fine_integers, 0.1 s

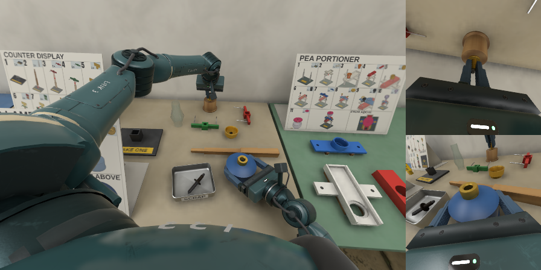R 437 113 34, 40 88 -24, 91 -41 0, 96. L 695 381 72, 39 20 -90, -43 90 1, 10. Base. Head 32 46. Camera 97 43 512, 59 37 -72, 53 -84 0
43730,11252,3421,-17239,-11135,-13598,9610,69538,38088,7243,-5931,26301,1491,983,0,0,0,5645,7974

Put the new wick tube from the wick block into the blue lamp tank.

43714,11253,3447,-17266,-11135,-13584,8400,69538,38087,7943,-5932,26305,1497,0,0,-17,1,5618,7959
